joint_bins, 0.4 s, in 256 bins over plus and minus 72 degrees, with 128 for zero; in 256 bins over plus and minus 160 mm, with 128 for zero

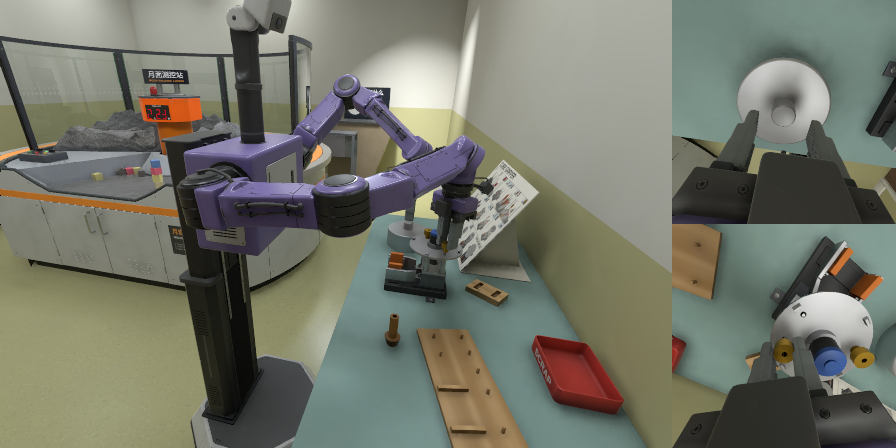R joints 96 13 94 69 -45 -120 -128, 566 -24 159, 0 0 -100, -71 71 0, 23. L joints 150 36 20 112 -31 -68 53, 469 261 116, 0 0 -100, 0 -100 0, 57. Torso joints 724. Base. Camera 466 -782 507, -22 89 -40, 97 24 2

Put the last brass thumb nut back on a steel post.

127 128 127 127 127 129 127 0 128 128 128 128 128 128 128 156 128 128 128 128
